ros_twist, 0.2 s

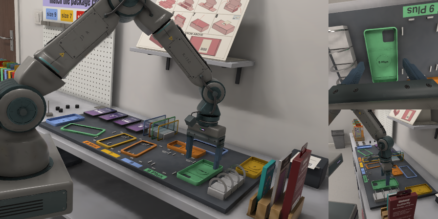R 579 -84 827, 0 0 -100, -39 92 0, 91. Base. Camera 16 -801 1223, 48 84 -26, 88 -47 9

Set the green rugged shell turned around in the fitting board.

twist: {linear: {x: 0.000, y: 0.001, z: -0.008}, angular: {x: 0.00, y: 0.01, z: -0.01}}
gripper: {position: 0.091}
cmd_vel: {linear: {x: 0.000, y: 0.000}, angular: {z: 0.00}}
